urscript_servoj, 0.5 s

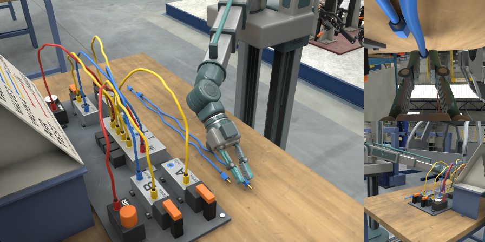R joints -41 77 135 134 54 -46 107, 597 655 41, 5 82 -57, -100 7 0, 13. Torso joints 700. Camera 1053 1131 633, -43 -71 -55, -85 53 -3
servoj([-0.7194, 1.3491, 0.135, 0.134, 0.9391, -0.8061, 1.8711])
rq_move(219)
set_torso([0.700])

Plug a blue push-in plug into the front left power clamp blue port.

servoj([-0.7145, 1.5422, 0.164, 0.163, 0.4769, -1.2942, 2.0131])
rq_move(255)
